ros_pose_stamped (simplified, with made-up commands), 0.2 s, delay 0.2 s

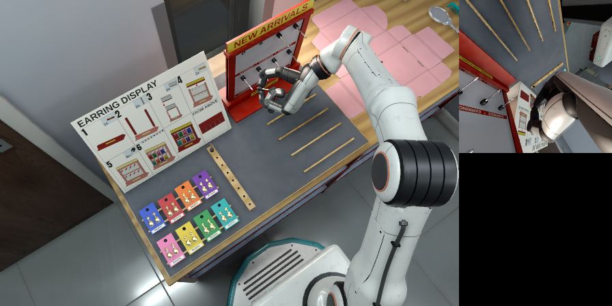R 660 -170 221, 76 56 -34, -59 36 -72, 0, tips 25 49 154, 26 78 156, 9 63 89, -14 60 80, -31 59 73. Base. Camera 259 200 1096, 30 -20 -93, -56 -83 0
pose: {position: {x: 0.6602, y: -0.1702, z: 0.2208}, orientation: {x: -0.562, y: 0.596, z: -0.069, w: 0.569}}
gripper: {position: 0.0000}
thumb: {thumb_x: 0.0247, thumb_y: 0.0495, thumb_z: 0.1543}
index: {index_x: 0.0261, index_y: 0.0778, index_z: 0.1560}
middle: {middle_x: 0.0092, middle_y: 0.0632, middle_z: 0.0891}
ring: {ring_x: -0.0144, ring_y: 0.0599, ring_z: 0.0797}
little: {little_x: -0.0313, little_y: 0.0595, little_z: 0.0727}
base: {forward: 0.0000, left: 0.0000, turn_left: 0.000}

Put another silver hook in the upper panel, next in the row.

pose: {position: {x: 0.6897, y: -0.2063, z: 0.2487}, orientation: {x: -0.383, y: 0.660, z: -0.079, w: 0.642}}
thumb: {thumb_x: 0.0276, thumb_y: 0.0702, thumb_z: 0.1441}
index: {index_x: 0.0303, index_y: 0.0598, index_z: 0.1456}
middle: {middle_x: 0.0091, middle_y: 0.0627, middle_z: 0.0897}
ring: {ring_x: -0.0147, ring_y: 0.0603, ring_z: 0.0796}
little: {little_x: -0.0307, little_y: 0.0594, little_z: 0.0725}
base: {forward: 0.0001, left: -0.0001, turn_left: 0.000}
